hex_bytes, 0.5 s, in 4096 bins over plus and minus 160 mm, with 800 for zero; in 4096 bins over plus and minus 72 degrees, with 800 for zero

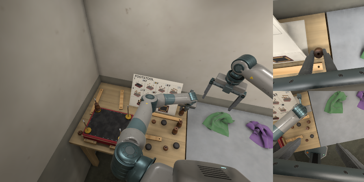R 451 660 488, 0 100 0, 82 0 -57, 128. L 427 1101 726, 6 97 25, 97 0 -23, 31. Base. Camera 1176, 2 76 64, 100 -3 0

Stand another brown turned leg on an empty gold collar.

8058008028008008000008707EA64C800800800FEF800800800
